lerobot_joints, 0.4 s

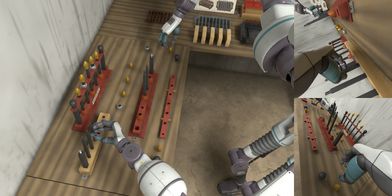R joints 34 119 -62 105 13 24 72, 409 -702 115, 0 0 -100, 93 38 0, 34, tips 21 31 153, 33 85 155, 9 85 155. L joints 86 27 -83 86 -13 -3 -6, 864 -143 112, 93 -32 -19, 33 94 0, 7, tips 22 -43 153, 34 -70 155, 9 -70 155. Torso joints 453. Camera 724 554 1172, -9 -63 -77, -99 15 0
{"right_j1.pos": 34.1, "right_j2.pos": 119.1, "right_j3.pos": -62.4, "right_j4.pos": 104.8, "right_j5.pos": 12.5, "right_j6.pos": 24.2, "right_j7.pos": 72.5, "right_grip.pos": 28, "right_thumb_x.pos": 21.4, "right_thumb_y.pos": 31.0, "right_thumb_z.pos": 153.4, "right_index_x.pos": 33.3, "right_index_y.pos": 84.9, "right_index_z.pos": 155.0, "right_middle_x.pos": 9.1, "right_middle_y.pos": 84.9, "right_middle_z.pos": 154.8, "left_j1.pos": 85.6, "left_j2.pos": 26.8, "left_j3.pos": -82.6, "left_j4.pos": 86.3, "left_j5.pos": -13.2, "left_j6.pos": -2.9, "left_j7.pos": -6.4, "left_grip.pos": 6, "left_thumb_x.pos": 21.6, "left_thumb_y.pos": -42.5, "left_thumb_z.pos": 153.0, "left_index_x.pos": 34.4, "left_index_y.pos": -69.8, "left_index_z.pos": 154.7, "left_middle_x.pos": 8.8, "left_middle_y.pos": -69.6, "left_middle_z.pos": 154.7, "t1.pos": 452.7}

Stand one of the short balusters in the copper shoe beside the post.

{"right_j1.pos": 34.1, "right_j2.pos": 119.0, "right_j3.pos": -62.5, "right_j4.pos": 104.7, "right_j5.pos": 12.5, "right_j6.pos": 24.2, "right_j7.pos": 72.5, "right_grip.pos": 28, "right_thumb_x.pos": 21.3, "right_thumb_y.pos": 30.8, "right_thumb_z.pos": 153.4, "right_index_x.pos": 33.3, "right_index_y.pos": 84.8, "right_index_z.pos": 155.0, "right_middle_x.pos": 9.0, "right_middle_y.pos": 85.5, "right_middle_z.pos": 154.8, "left_j1.pos": 91.3, "left_j2.pos": 28.2, "left_j3.pos": -86.2, "left_j4.pos": 90.2, "left_j5.pos": -10.0, "left_j6.pos": -6.0, "left_j7.pos": -4.5, "left_grip.pos": 0, "left_thumb_x.pos": 23.4, "left_thumb_y.pos": -58.8, "left_thumb_z.pos": 147.8, "left_index_x.pos": 32.5, "left_index_y.pos": -60.9, "left_index_z.pos": 151.7, "left_middle_x.pos": 8.2, "left_middle_y.pos": -61.8, "left_middle_z.pos": 151.3, "t1.pos": 452.7}
